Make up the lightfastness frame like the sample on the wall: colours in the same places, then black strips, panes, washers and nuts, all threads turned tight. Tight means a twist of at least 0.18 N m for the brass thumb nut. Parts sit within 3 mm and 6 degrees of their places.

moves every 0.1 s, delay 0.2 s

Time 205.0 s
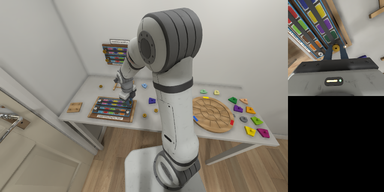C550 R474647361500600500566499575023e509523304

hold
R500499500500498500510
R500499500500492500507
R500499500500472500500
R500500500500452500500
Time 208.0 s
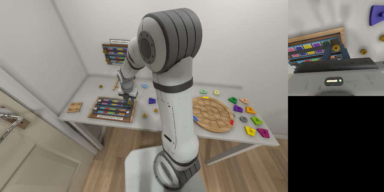C550 R474647361500600500599500489030e509523304

R500500500500501500500
R500500500500524500500
R500500500500545500500
R500500500500555501500
R500500500500557501490
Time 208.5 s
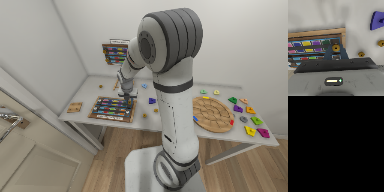C550 R474647361500600500595500468023e509523304

R500500500500557501500
R500500500500556501500
R500500500500556501500
R500500500500557501500
R499500500500557501500
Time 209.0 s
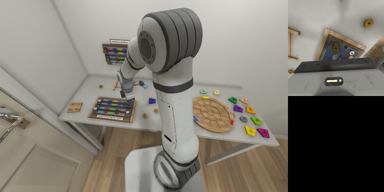C550 R474647361500600500519500402023e509523304

R499500500500557501500
R499500500500556501500
R500500500500556501500
R500500500500557502500
R500500500500557502500
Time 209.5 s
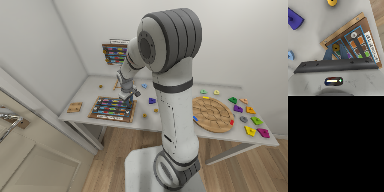C550 R474647361501600500424501435023e509523304

R500500500500556501500
R500500500499556501500
R500500500499557501500
R500500500500557501500
R500500500500556501500
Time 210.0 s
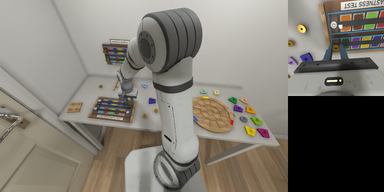C550 R474647361500600500406500534023e509523304

R500500500500556501500
R500500500500557501500
R500500500500557501500
R500500500500557501500
R500500500500556501500
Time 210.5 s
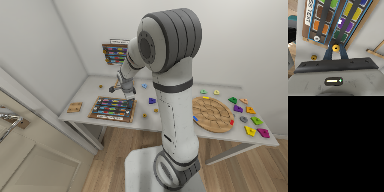C550 R474647361500600500483500599023e509523304

R500500500500556501500
R500500500500553501500
R500500500500533500500
R500500500500512500500
hold
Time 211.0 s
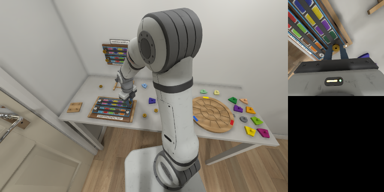C550 R474647361500600500568500574023e509523304

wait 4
R500501500
hold
hold
R500501500500498500510
R500501500500492500507
R500501500500472500500
R500500500500452500500
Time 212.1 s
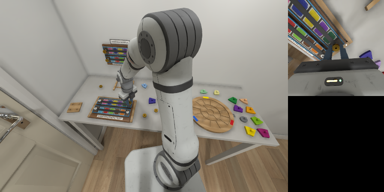C550 R474647361500600500565500576030e509523304

R500500500500443499500
R500500500500441499500
R500500500500441500500
R500499500500441500500
R500499500501441500500
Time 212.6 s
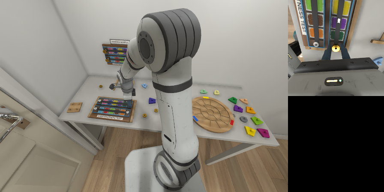C550 R474647361500600500471500596030e509523305

R500500500501441500500
R500500500500441499500
R500500500500441499500
R500500500500441499500
R501500500500441499500
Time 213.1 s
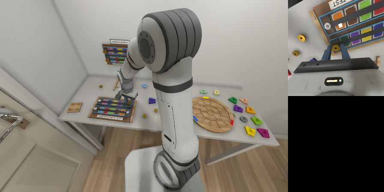C550 R474647361500600500402500518030e509523304

R500500500500441500500
R500500500500441500500
R500500500501441499500
R500500500501441499500
R500500500500441500500
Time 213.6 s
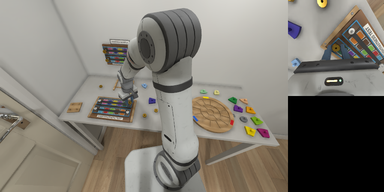C550 R474647361500600500440500420030e509523305

R500500500500441500500
R500500500500441499500
R500500499501441499500
R500500500501441500500
R500500500500441500500
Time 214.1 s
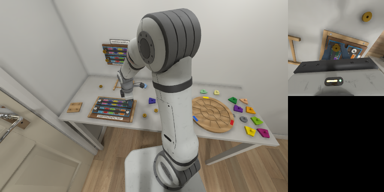C550 R474648361500600500544500410030e509523305

R500500500500441499500
R500500500501443499500
R500499500500456500500
R500499500500471500486
hold
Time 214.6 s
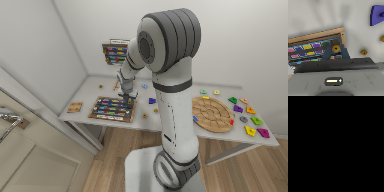C550 R474648361500600500599500489030e509523305

R500500500500501500500
R500500500500523500500
R500500500500544500500
R500500500500554501500
R500500500500555501500
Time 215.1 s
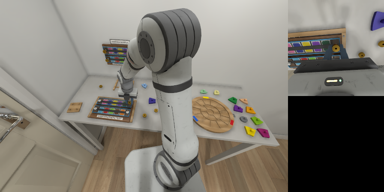C550 R474648361500600500595500468023e509523305

R500500500500555501490
R500500500500555501500
R500500500500555501500
R500500500500555501500
R500500500499555501500
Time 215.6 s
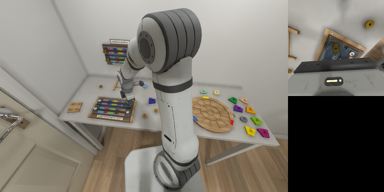C550 R474648361500600500522500402023e509523305

R499500500499555501500
R499500501500555501500
R500500501500555501500
R500500501500555501500
R500500500500555501500
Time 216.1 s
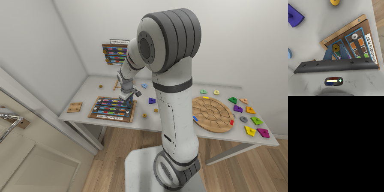C550 R474648361500600500428500430023e509523305

R500500500500555501500
R500500500500555501500
R500500500500555501500
R500500500500555502500
R500500500500555502500
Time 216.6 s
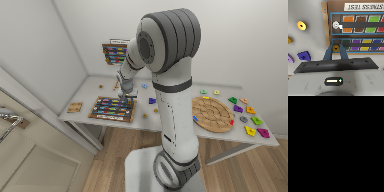C550 R474648361501600500403501525023e509523305

R500500500500552501500
R501500500500533501500
hold
R501500500500502500500
hold
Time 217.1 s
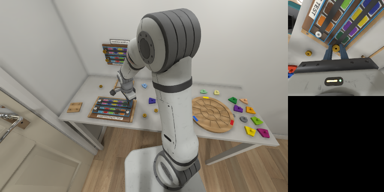C550 R474648361500600500443500582023e509523305

hold
R500500500500523500500
R500500500500547500500
R500500500500557501500
R501500500500558501500
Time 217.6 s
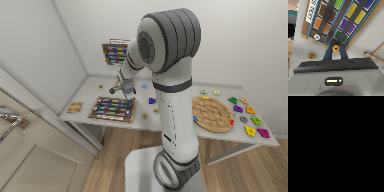C550 R474648361500600500474500596023e509523305

R501500500500558501500
R501500500500554501500
R501500500500535500500
hold
R500500500500503500500
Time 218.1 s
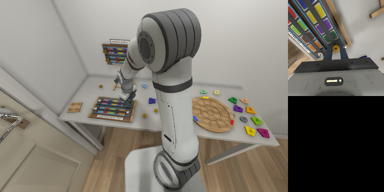C550 R474648361500600500561500579023e509523305

hold
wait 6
R500500500500501500510
R500500500500501500507
hold
hold
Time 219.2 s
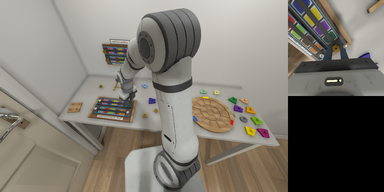C550 R474648361500600500563500577029e509523305

R500500500500488500500
R500499500500467500500
R500499500500453500500
R500499500500449500500
R500500500500459499486
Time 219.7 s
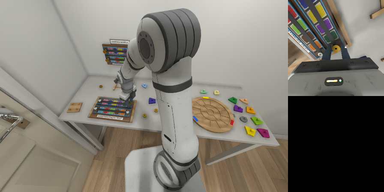C550 R474648361500600500536500593030e509523305

R501500500500480499500
R500500500500495500500
R500500500
hold
hold
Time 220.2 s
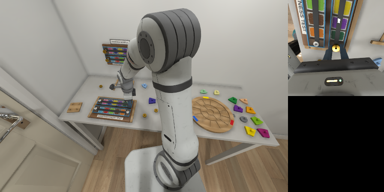C550 R474648361500600500490500600024e509523305

R500500500500500500490
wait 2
R500500500500522500500
R500500500500544500500
R500500500500553501500
R500500500500550501490
R500500500500532500500
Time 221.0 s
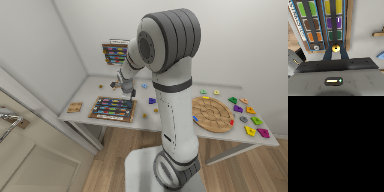C550 R474648361500600500530500595026e509523305

R500499500500512500500
hold
hold
hold
hold
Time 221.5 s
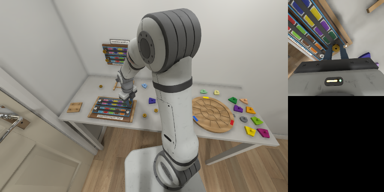C550 R474648361500600500564500577023e509523305

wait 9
R500498499500500500510
R500498499500500500507
hold
hold
hold
hold
hold
hold
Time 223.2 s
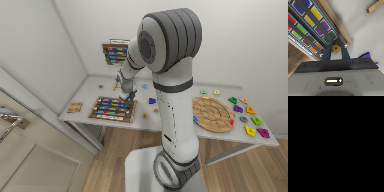C550 R474647361500600500564500577030e509523304

hold
hold
R500501500
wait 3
R501493500500499500500
R502486500500497500500
R507481498500488500500
R512481497500477500503
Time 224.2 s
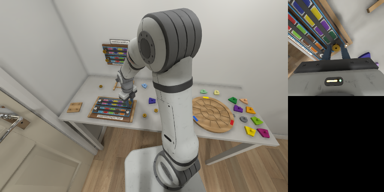C550 R475646361500600500563500578030e510522303

R517488497500468500500
R519496496500463499500
R520500495500461499500
R521500495501460499500
R521500495500460500500
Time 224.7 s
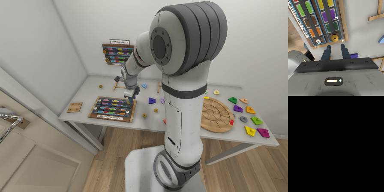C550 R482640359500600500516500599033e516520297

R520500496500460500500
R520500496500460499500
R521499495500460499500
R521500495500460499500
R521500495500460499500
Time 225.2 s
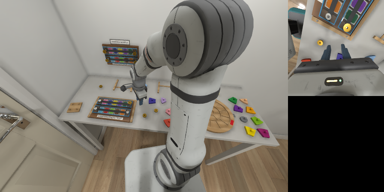C550 R493640357500600500445500583033e521518293

R521500495500460499500
R520499496500460500500
R520500495500460500500
R521500495500461499500
R521500496500461499500
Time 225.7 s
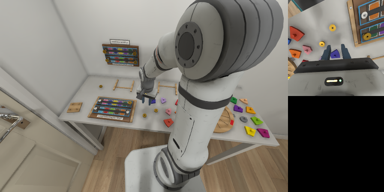C550 R504639354499600500403499523033e524517289

R520499496500460499500
R520500496501460499500
R519502495500463499500
R514510496500473500500
R508517498500484500500
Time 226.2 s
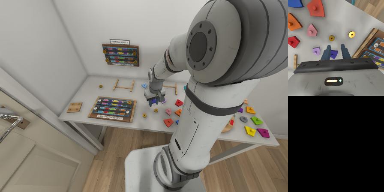C550 R516640352500600500412500452033e527516286

R504518500500493499500
R501513500
R500507500
hold
hold
